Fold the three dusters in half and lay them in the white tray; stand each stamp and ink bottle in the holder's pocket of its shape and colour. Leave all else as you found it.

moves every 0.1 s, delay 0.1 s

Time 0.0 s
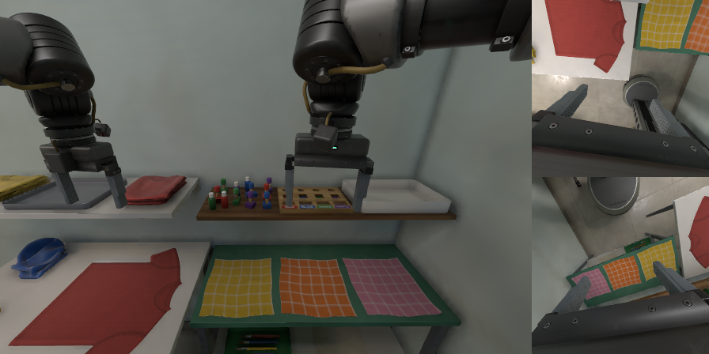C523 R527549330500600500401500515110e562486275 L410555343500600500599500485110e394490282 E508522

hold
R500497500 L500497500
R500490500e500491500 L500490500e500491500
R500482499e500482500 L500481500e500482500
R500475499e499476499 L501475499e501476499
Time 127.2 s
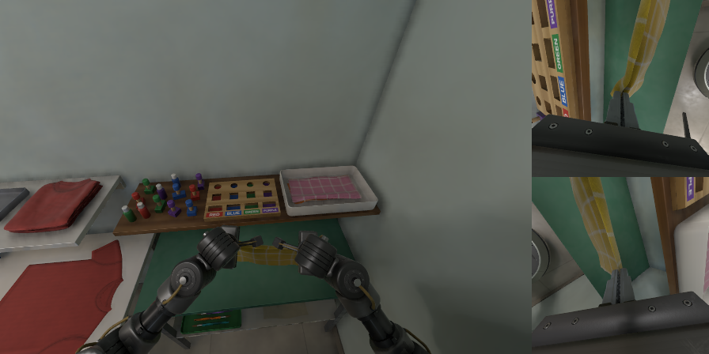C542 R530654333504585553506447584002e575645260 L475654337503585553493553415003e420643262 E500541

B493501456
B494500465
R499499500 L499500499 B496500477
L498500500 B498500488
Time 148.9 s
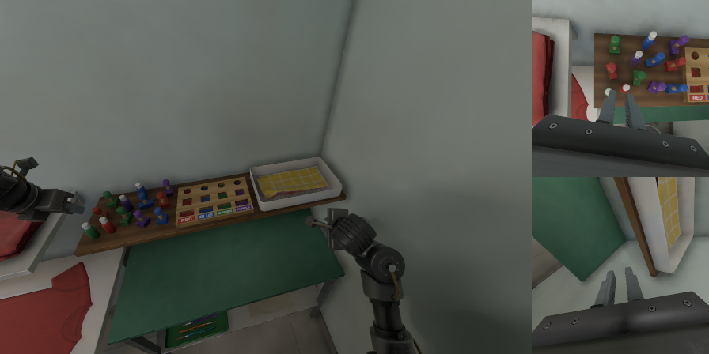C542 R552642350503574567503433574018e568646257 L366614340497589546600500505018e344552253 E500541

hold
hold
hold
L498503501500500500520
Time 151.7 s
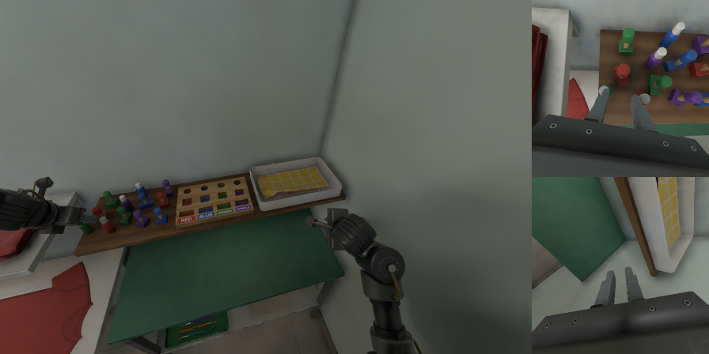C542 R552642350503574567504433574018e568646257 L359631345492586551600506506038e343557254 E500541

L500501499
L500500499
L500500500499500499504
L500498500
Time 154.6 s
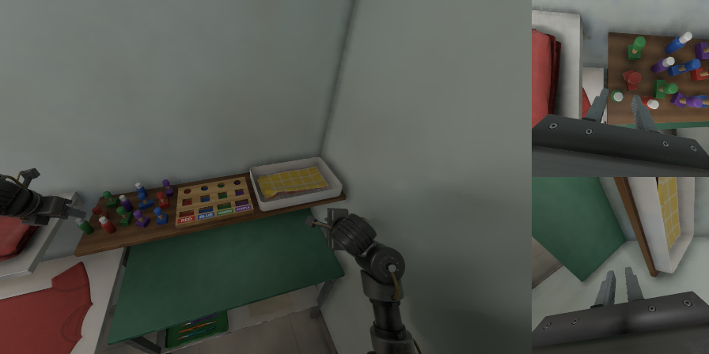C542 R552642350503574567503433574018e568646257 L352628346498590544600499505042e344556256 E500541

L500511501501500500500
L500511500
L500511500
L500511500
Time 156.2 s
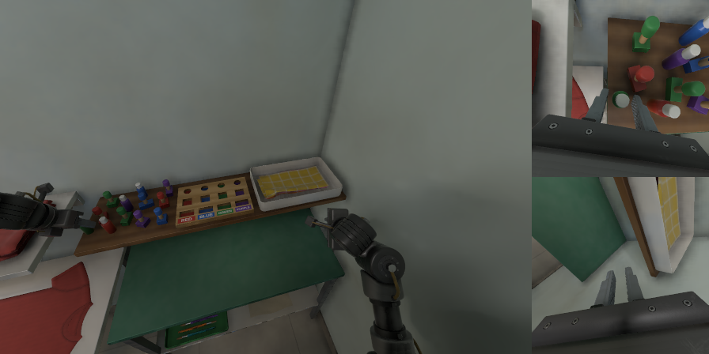C542 R552642350503574567503433574018e568646257 L352641347498589545600500505042e345559257 E500541

L501499500500500500495
hold
L500500500500500500495
L500500500500500500495
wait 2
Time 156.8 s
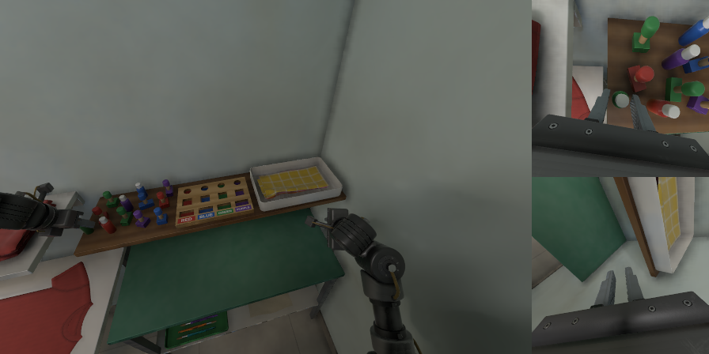C542 R552642350503574567503433574018e568646257 L352641347498589545600500505037e345559257 E500541

hold
L500500499500500500495
hold
L500500500500500500495
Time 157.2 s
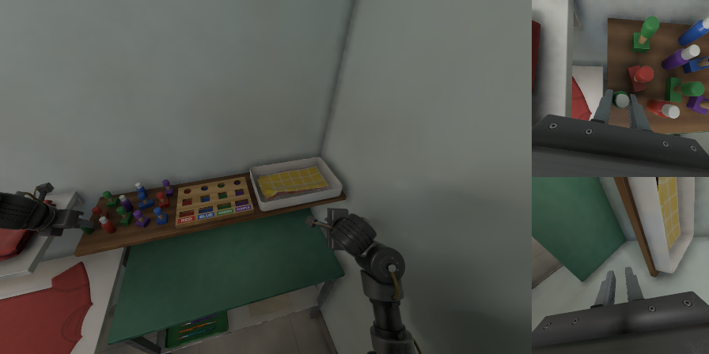C542 R552642350503574567503433574018e568646257 L352641347498589546600500505027e345559257 E500541

hold
L500500500500500500495
L500500500500500500504
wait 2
L500494500
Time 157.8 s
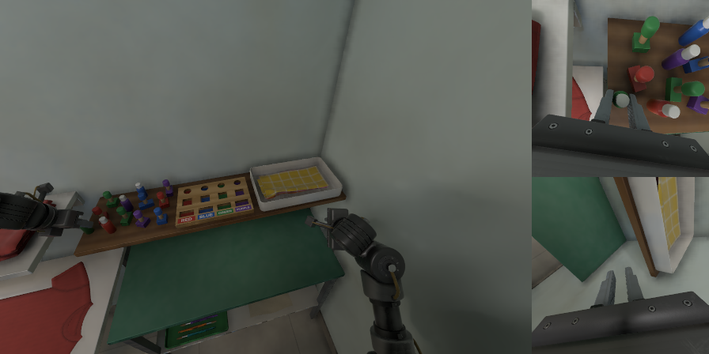C542 R552642350503574567503433574018e568646257 L352641347498589545600500505026e345559257 E500541

L500488500
L501481500e499492499
L501476499e498489497
L501473500e499491497
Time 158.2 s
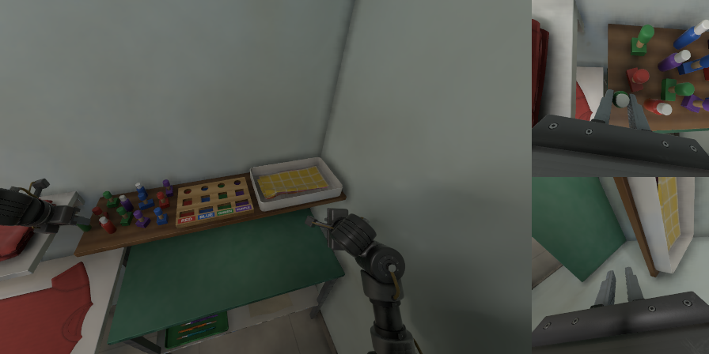C542 R552642350504574567504433574018e569646257 L352636347498589545600499505026e345558257 E500541

L502473501
L505473503500501500500
L508475505
L513480506500502500500
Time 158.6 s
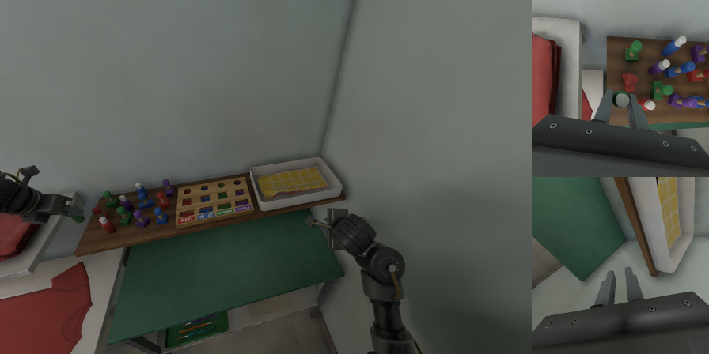C542 R552642350504574567503433574018e569646257 L353624347498589546600499505026e344555256 E500541

L517486508500503500500
L521490510500504500500
L524492512500504500500
L525495513500504500500
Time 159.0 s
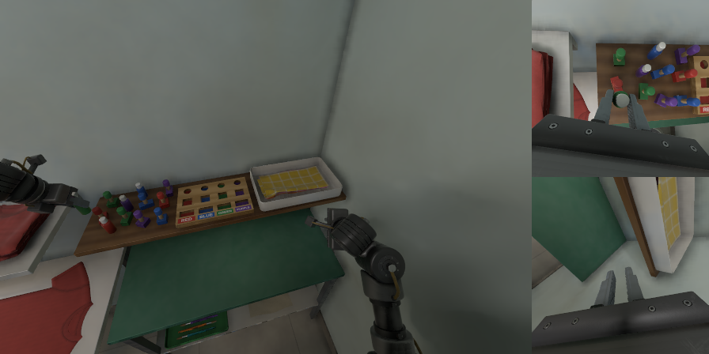C542 R552642350503574567503433574018e569646257 L361619351500589546600499500026e345553260 E500541

L525498513500504500500
L524500512500503500500
L523500511500502500500
L524500511500502500500
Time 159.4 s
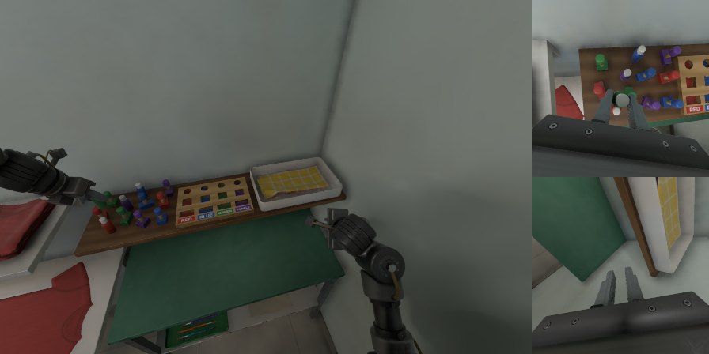C542 R552642350504574567503433574018e569646257 L371618356502589546600500496026e348553267 E500541

L524499511500502500500
L524499512500502500500e509496518
L523500512500502500500e509494517
L524500512500502500500e510498519
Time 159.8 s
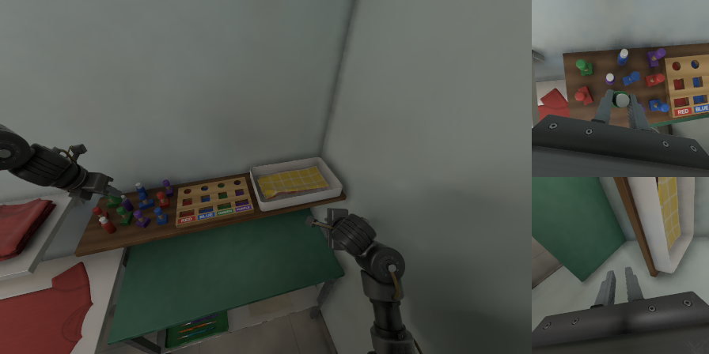C542 R552642350504574567504433574018e569646257 L381618361504589545600500493026e351552274 E500541

L524500511500502500500e510499517
L523500511e511498518
L523499512500501500500e511498517
L524499512500502500500e512500518
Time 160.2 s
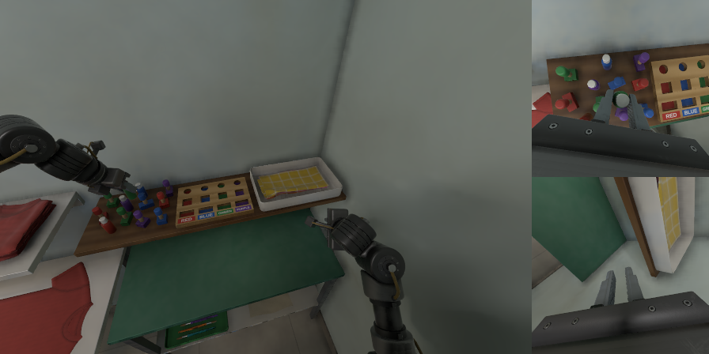C542 R552642350503574567503433574018e569646257 L390618366505589545600500491026e355551282 E500541

L525499512
L524500511500501500500
L524500511500501500500
L524500512500502500500
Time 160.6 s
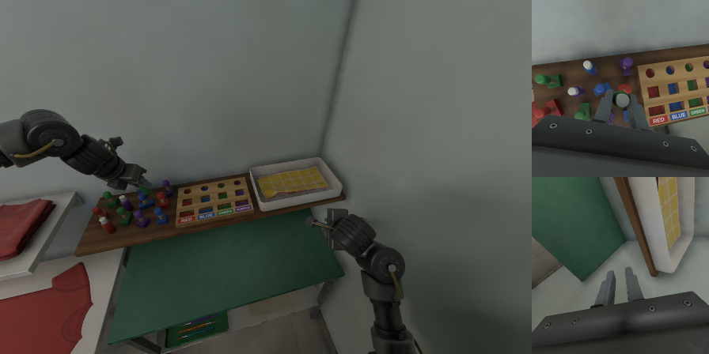C542 R552642350503574567503433574018e569646257 L400618371506589545599500489026e361551290 E500541

L524500512
L524499512500501500500
L524499511500501500500
L524499511
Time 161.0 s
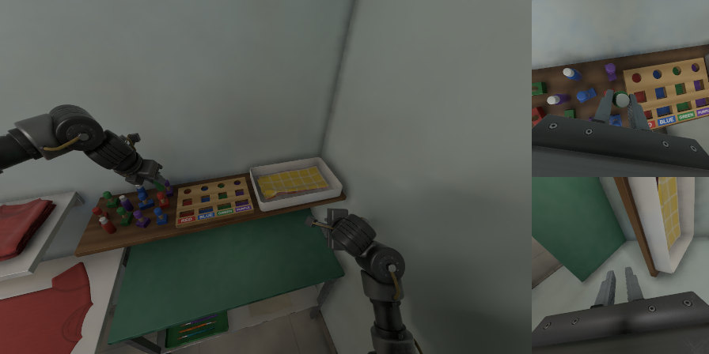C542 R552642350504574567503433574018e569646257 L410618376507589545599500487026e367551297 E500541

L524500511501501500500
L523500512501502500500
L524500512e519496516
L523500512500501500500
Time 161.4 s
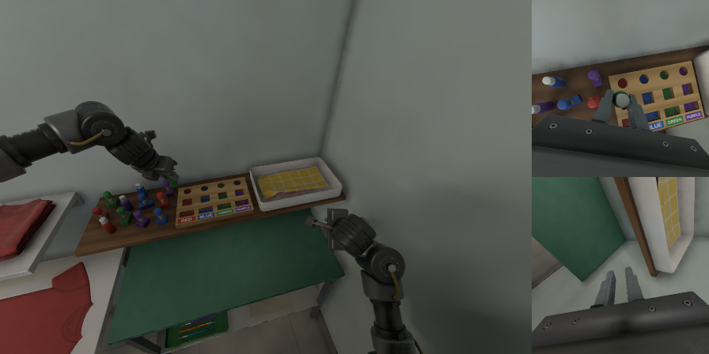C542 R552642350504574567503433574018e569646257 L420618381507589545599500485026e374551304 E500541

L524499511500502500500
L524499511
L523499511500501500500
L523500511500502500500
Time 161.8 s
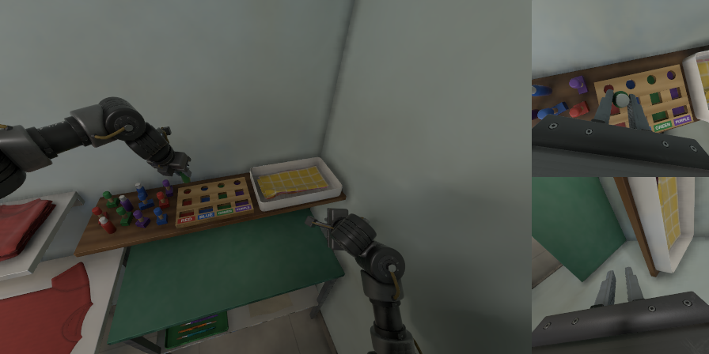C542 R552642350504574567503433574018e568646257 L430618386508589545598500483026e382550310 E500541

L523500511
L524500512500502500500
L524499512500502500500
L524500512501503500500
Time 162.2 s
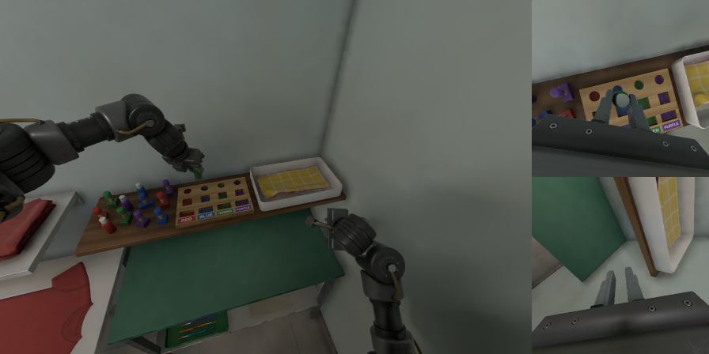C542 R552642350504574567503433574018e569646257 L440618391509589544598500480026e391550315 E500541

L524502511501503500500
L524505511500503500500
L523508511500503500500
L519513510
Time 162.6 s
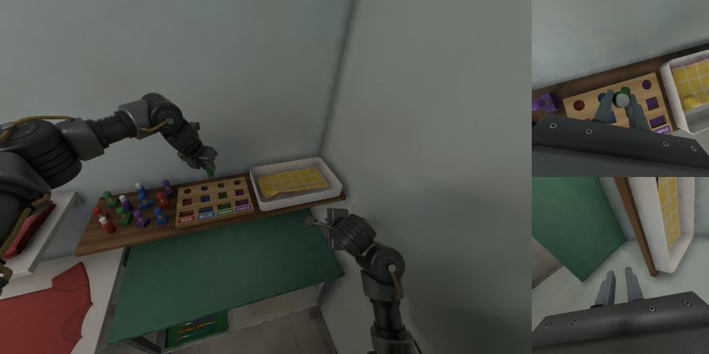C542 R552642350504574567503433574018e569646257 L450619396511589544597500476026e400551320 E500541

L514517507e515507505
L509521504
L505523502
L501523500
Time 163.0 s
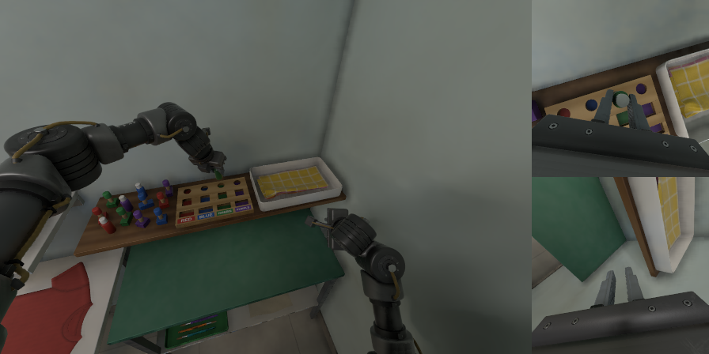C542 R552642350503574567503433574018e568646257 L455627398512589544597500475026e407554322 E500541

L500518500
L500513500
L501509500
L500504500500501500500
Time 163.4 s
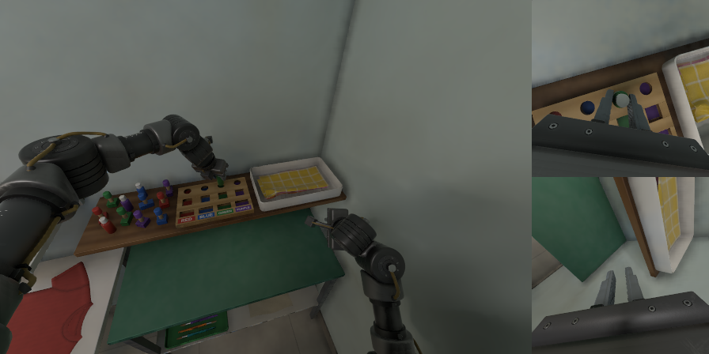C542 R552642350503574567503433574018e569646257 L455634399512589544597500475026e408560322 E500541

L500501499
hold
hold
hold
L499501500
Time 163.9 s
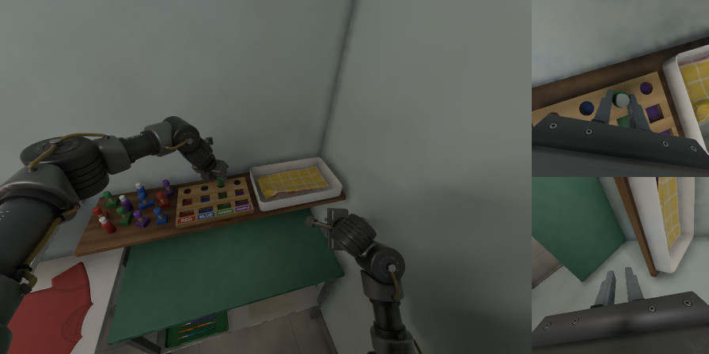C542 R552642350503574567503433574018e569646257 L455635399512589544597500474026e408560322 E500541

hold
L499502500
hold
L500502499
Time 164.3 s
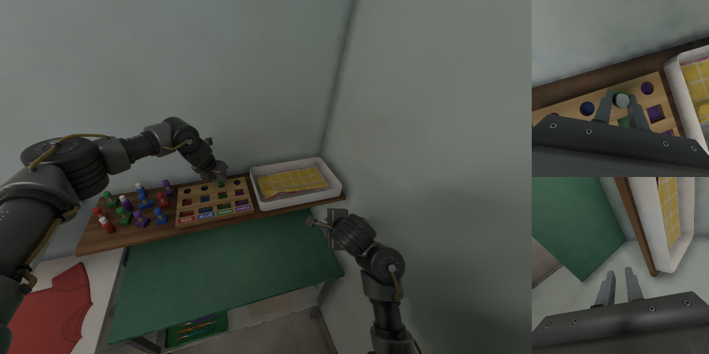C542 R552642350503574567503433574018e568646257 L455636399512589544597500474026e408561322 E500541

L500503499
L500504500
L500504500
L501504500
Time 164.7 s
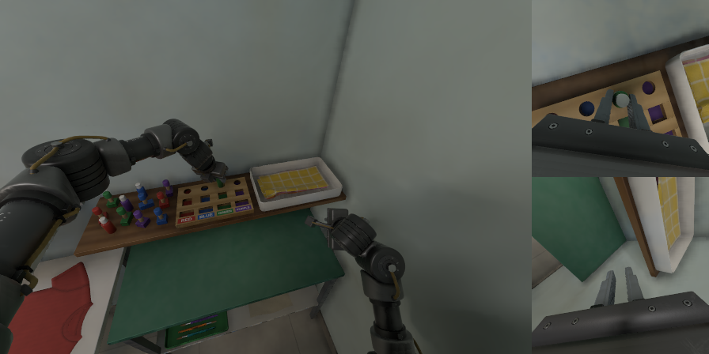C542 R552642350503574567503433574018e568646257 L455637399512589544597500474026e408561322 E500541

L500505500
L500505500
L500504500
hold
